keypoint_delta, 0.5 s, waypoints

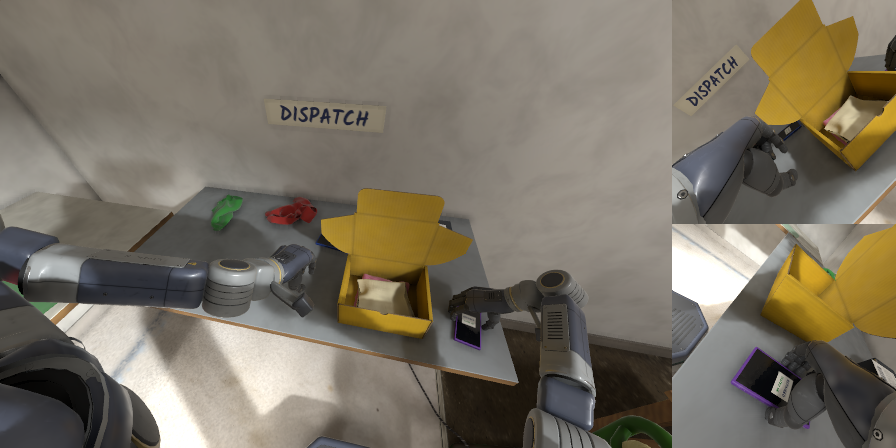R 379 667 324, 0 100 0, -92 0 40, 67, tips 15 6 124, 21 89 125, 4 89 125, -12 88 122, -28 84 109. L -71 480 337, 11 97 21, -43 24 -87, 15, tips 15 -25 124, 16 -69 125, 6 -43 74, -10 -40 66, -21 -39 60. Base. Head 10 42. Camera 683, 0 67 74, 100 0 0

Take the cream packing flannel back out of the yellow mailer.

R500500500513499494487499506t500492500i500506500m500506500r500507500l500512498 L500500500502499504498501496t500500500i499500500m500500500r500500500l500500500 B500500500
